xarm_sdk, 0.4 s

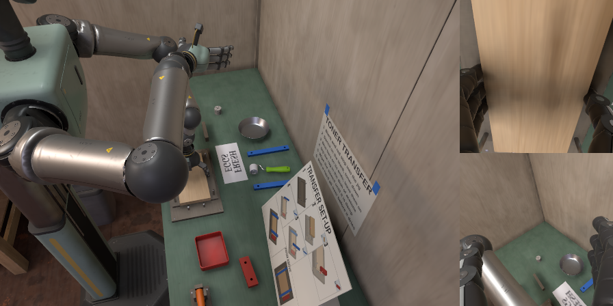R 503 109 576, 45 85 -29, 84 -51 -17, 126, tips 0 -75 145, 23 74 147, 0 74 147, -23 74 147. L 396 62 40, 0 -1 -100, 100 0 0, 114, tips 0 66 146, 23 -65 147, 0 -65 147, -23 -65 147. Base. Camera 397 -788 1108, 12 66 -74, 98 -21 -2
right.set_servo_cartesian([503.4, 109.3, 576.1, -149.4, -70.2, 29.9])
right.set_gripper_position(850)
right.move_thumb(0.0, -75.3, 145.1)
right.move_index(23.0, 73.6, 146.7)
right.move_middle(0.0, 73.6, 146.7)
right.move_ring(-23.0, 73.6, 146.7)
left.set_servo_cartesian([395.7, 62.3, 39.6, -179.9, 0.4, 89.9])
left.set_gripper_position(768)
left.move_thumb(0.0, 66.3, 146.2)
left.move_index(23.0, -65.4, 147.2)
left.move_middle(0.0, -65.3, 147.2)
left.move_ring(-23.0, -65.3, 147.3)
base.move(0.0, 0.0, 0.0)

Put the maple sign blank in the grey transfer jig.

right.set_servo_cartesian([504.4, 109.4, 575.7, -149.5, -70.2, 30.0])
left.set_servo_cartesian([395.7, 63.9, 40.8, -179.5, 0.3, 90.0])
left.set_gripper_position(776)
left.move_thumb(0.0, 67.6, 146.1)
left.move_index(23.0, -66.4, 147.2)
left.move_middle(0.0, -66.4, 147.2)
left.move_ring(-23.0, -66.4, 147.2)
